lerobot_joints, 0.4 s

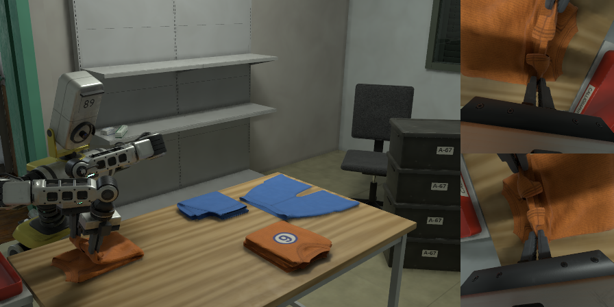R joints 119 42 -112 99 -59 100 -111, 391 -211 77, -28 -9 -96, 26 95 -17, 6. L joints 113 -12 -88 93 108 -77 90, 267 -180 78, 3 -18 -98, -26 -95 16, 6. Torso joints 229. Base. Camera 1437 -1025 778, -54 79 -30, 83 56 0
{"right_j1.pos": 119.4, "right_j2.pos": 42.0, "right_j3.pos": -111.6, "right_j4.pos": 98.9, "right_j5.pos": -59.3, "right_j6.pos": 100.0, "right_j7.pos": -111.2, "right_grip.pos": 5, "left_j1.pos": 113.2, "left_j2.pos": -12.0, "left_j3.pos": -88.1, "left_j4.pos": 92.6, "left_j5.pos": 108.2, "left_j6.pos": -76.5, "left_j7.pos": 89.9, "left_grip.pos": 6, "t1.pos": 228.5, "forward.pos": 0.0, "left.pos": 0.0, "turn_left.pos": 0.0}

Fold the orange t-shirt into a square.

{"right_j1.pos": 115.9, "right_j2.pos": 43.8, "right_j3.pos": -113.2, "right_j4.pos": 100.8, "right_j5.pos": -62.7, "right_j6.pos": 97.2, "right_j7.pos": -111.1, "right_grip.pos": 5, "left_j1.pos": 109.8, "left_j2.pos": -13.7, "left_j3.pos": -91.6, "left_j4.pos": 92.9, "left_j5.pos": 104.7, "left_j6.pos": -72.8, "left_j7.pos": 91.3, "left_grip.pos": 5, "t1.pos": 228.7, "forward.pos": 0.0, "left.pos": 0.0, "turn_left.pos": 0.0}
